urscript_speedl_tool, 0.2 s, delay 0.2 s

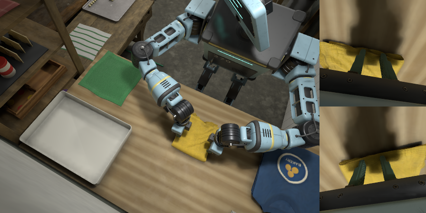R 145 961 366, 10 99 -5, 46 0 89, 34. L 286 962 289, -9 99 5, -47 0 -88, 34. Base. Camera 991, 4 89 46, 100 -4 0

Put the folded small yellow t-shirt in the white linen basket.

speedl(in_tool([-0.021, -0.063, -0.036, -0.01, -0.11, 0.00]), a=5) # right
rq_move(176) # right
speedl(in_tool([-0.021, 0.062, -0.034, 0.01, -0.12, 0.00]), a=5) # left
rq_move(169) # left
set_base([0.000, 0.000, 0.00])
